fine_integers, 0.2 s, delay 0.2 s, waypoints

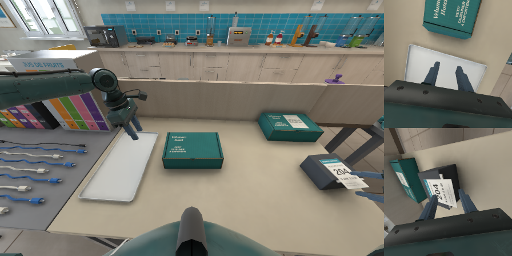R 324 -542 90, 64 6 -76, -76 -7 -65, 51. L 496 213 158, 0 -20 -98, -100 1 0, 40. Base. Head 0 40. Camera 114 0 501, 77 0 -64, 0 -100 0
32418,-54244,8956,-18869,17184,-6307,5137,49553,21325,15776,20984,-21287,2208,3996,0,0,0,-12,6989

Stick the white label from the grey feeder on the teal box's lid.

32528,-54154,8731,-18913,17173,-6192,5137,49604,21383,15699,21032,-21294,2182,3996,21,29,-2,-12,7014
